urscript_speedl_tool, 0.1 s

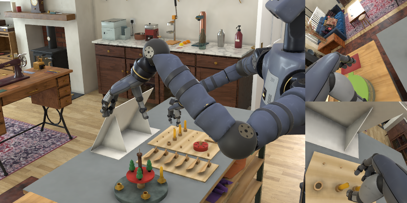R 95 818 1860, 0 100 -1, -60 0 80, 23, tips 15 20 124, 15 73 125, 7 43 74, -10 40 66, -21 39 59. L -89 409 1012, 0 100 0, 94 0 -35, 96, tips 15 12 123, 21 -106 124, 4 -106 125, -13 -107 122, -28 -104 102. Base. Camera 930, -1 35 94, 100 3 0

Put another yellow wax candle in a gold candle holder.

speedl(in_tool([0.000, 0.000, 0.000, 0.00, 0.00, 0.00]), a=5) # right
rq_move(194) # right
set_thumb([0.000, 0.000, 0.000]) # right
set_index([0.000, 0.000, 0.000]) # right
set_middle([0.000, 0.000, 0.000]) # right
set_ring([0.000, 0.000, 0.000]) # right
set_little([0.000, 0.000, 0.000]) # right
speedl(in_tool([0.000, 0.000, 0.000, 0.00, 0.00, 0.00]), a=5) # left
rq_move(0) # left
set_thumb([0.000, 0.000, 0.000]) # left
set_index([0.000, 0.000, 0.000]) # left
set_middle([0.000, 0.000, 0.000]) # left
set_ring([0.000, 0.000, 0.000]) # left
set_little([0.000, 0.000, 0.000]) # left
set_base([0.000, 0.000, 0.00])
